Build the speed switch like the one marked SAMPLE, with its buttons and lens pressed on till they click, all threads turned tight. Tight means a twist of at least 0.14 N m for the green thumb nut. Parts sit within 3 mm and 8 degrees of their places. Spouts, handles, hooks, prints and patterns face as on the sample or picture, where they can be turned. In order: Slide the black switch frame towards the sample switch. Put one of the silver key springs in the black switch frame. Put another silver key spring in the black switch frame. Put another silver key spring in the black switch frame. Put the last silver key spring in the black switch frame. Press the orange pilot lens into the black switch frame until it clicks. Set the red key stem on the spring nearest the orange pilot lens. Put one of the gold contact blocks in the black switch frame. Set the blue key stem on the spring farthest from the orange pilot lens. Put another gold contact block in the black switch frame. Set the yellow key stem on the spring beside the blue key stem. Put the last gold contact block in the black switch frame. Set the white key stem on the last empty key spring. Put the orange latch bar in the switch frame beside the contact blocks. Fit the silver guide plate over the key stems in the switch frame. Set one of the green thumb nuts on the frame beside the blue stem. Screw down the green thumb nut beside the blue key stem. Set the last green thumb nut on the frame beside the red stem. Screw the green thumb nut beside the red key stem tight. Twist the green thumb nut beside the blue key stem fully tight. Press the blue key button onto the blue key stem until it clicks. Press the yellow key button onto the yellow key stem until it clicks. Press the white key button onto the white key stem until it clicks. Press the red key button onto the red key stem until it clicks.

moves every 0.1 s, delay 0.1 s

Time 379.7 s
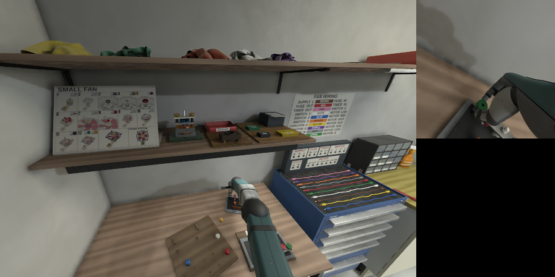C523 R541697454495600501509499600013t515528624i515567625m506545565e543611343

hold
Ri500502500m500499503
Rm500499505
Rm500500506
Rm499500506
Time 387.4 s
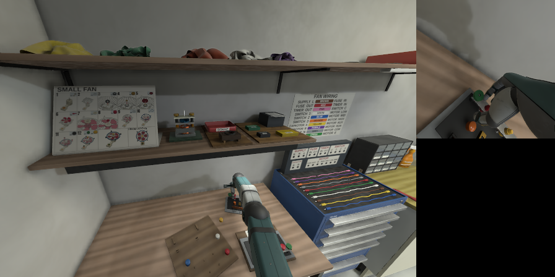C523 R545697449499599486504514599019t515523624i515569625m506544574e544614343

R489499487500498500500i500499500
R485500494i500503501
R483500501500498500500i500505501
R485501508499498500500
R490500514499498500500
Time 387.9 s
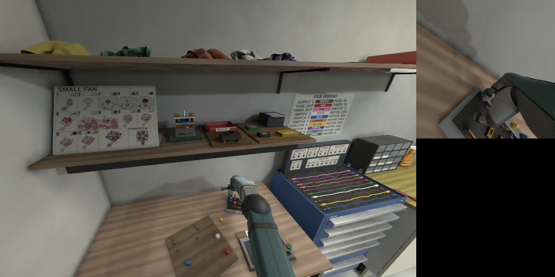C523 R539697444500599487501513599018t515523624i515568625m506544574e542605342

R498500518501499500500
R505500517502501500500
R511501511502502500500i499502501
R514501506502502500500i498502501
R512501502502502500500
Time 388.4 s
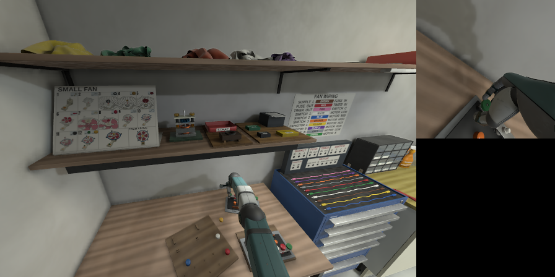C523 R539697452500599488501512599020t515523624i516571625m506544574e542620343

R508501500
hold
Ri500497499
hold
Ri501496499
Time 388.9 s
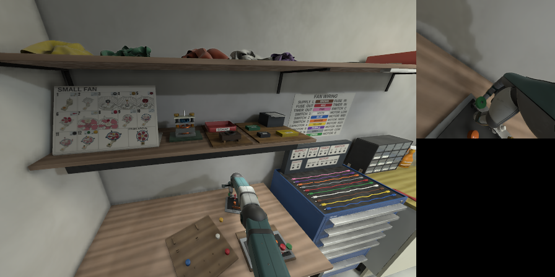C523 R542697452500599489503511599021t515523624i514573626m506544574e543620343

hold
hold
R508499496498501500500i500496499
R514499492497502500500
R510499486i500495499
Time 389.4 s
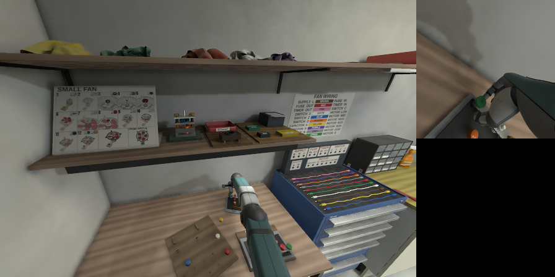C523 R543697452500599488503512599021t515523624i515573626m506544574e544620343

R502499481i501496499
R494499482499499500500i500498500
R487499487499498500500
R484500495500498500500i500501501
R483500502500498500500i500502501
